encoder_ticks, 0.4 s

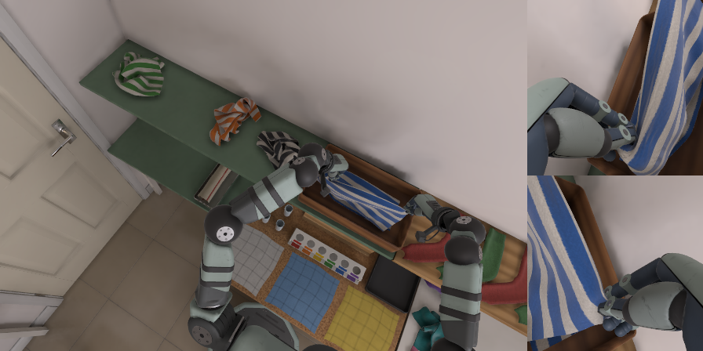R joints 138 16 52 54 48 -48 -64, 619 -118 600, 0 7 -100, 81 59 4, 0, tips 14 44 103, 20 49 107, 3 35 102, -11 38 102. L joints 141 21 56 63 53 -42 -62, 595 125 603, 0 -6 -100, -84 55 -3, 0, tips 16 -39 104, 18 -45 106, 3 -38 105, -10 -38 102. Torso joints 836. Base. Camera 130 147 1431, 39 17 -91, 52 -85 6
3614,2228,2643,2667,2592,1504,1317,0,14,44,103,20,49,107,3,35,102,-11,38,102,3650,2282,2688,2770,2647,1569,1343,0,16,-39,104,18,-45,106,3,-38,105,-10,-38,102,836,0,0,2048

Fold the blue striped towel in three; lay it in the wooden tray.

3596,2212,2631,2637,2577,1497,1313,0,17,70,88,15,22,95,4,31,100,-11,39,102,3632,2265,2674,2739,2634,1562,1333,0,17,-68,88,16,-23,97,4,-29,100,-10,-38,102,836,0,0,2048
